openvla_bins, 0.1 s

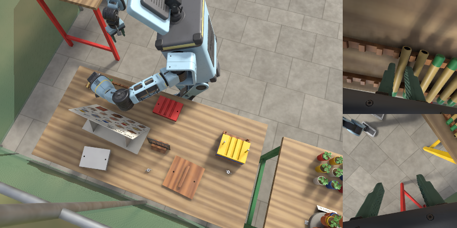R -341 -502 1575, 4 33 94, -76 62 -19, 62. L -449 -182 1682, 9 15 98, -94 -33 14, 19. Base. Camera 1540, -3 -33 -94

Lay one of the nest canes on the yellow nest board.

128 128 128 128 128 128 143 128 128 128 128 128 128 44 128 128 128
